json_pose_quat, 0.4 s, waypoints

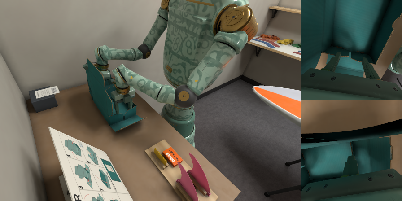R 503 -158 869, 18 5 -98, 28 -96 1, 0. L 424 61 859, -1 -1 -100, -97 -24 1, 66. Base. Camera 585 665 1422, -36 -69 -62, -91 40 8
{"right": {"position": [0.503, -0.158, 0.869], "rotation": [0.010, -0.986, -0.142, -0.092], "gripper": 0.000}, "left": {"position": [0.424, 0.061, 0.859], "rotation": [0.006, 0.786, -0.618, -0.002], "gripper": 0.066}, "base": [0.000, 0.000, 0.000]}

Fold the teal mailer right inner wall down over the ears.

{"right": {"position": [0.497, -0.221, 0.921], "rotation": [0.009, -0.989, -0.111, -0.100]}, "left": {"position": [0.424, 0.061, 0.851], "rotation": [0.000, 0.787, -0.617, 0.003], "gripper": 0.065}, "base": [0.000, 0.000, -0.001]}
